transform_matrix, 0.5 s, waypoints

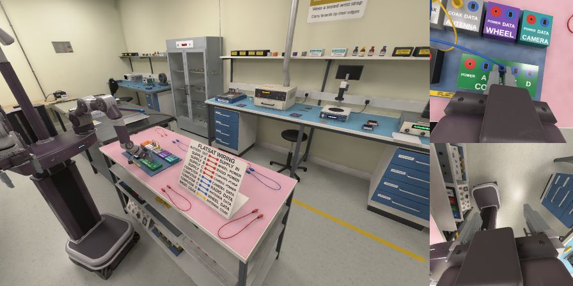R 309 -275 297, 0 0 -100, 0 -100 0, 94. L 457 308 55, 21 55 -81, 93 -37 -1, 14. Base. Camera 1320 -553 773, -33 82 -47, 93 36 -3
right matrix: 1.000 0.000 0.000 0.309 0.000 -1.000 0.001 -0.275 0.000 -0.001 -1.000 0.297; gripper: 0.094
left matrix: 0.307 0.928 0.209 0.457 0.749 -0.371 0.549 0.308 0.587 -0.012 -0.810 0.055; gripper: 0.014
base: 0.000 0.000 0.000

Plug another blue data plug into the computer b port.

right matrix: 1.000 0.000 0.000 0.310 0.000 -1.000 0.000 -0.274 0.000 0.000 -1.000 0.298
left matrix: 0.307 0.930 0.202 0.457 0.761 -0.367 0.535 0.310 0.571 -0.010 -0.821 0.053; gripper: 0.029
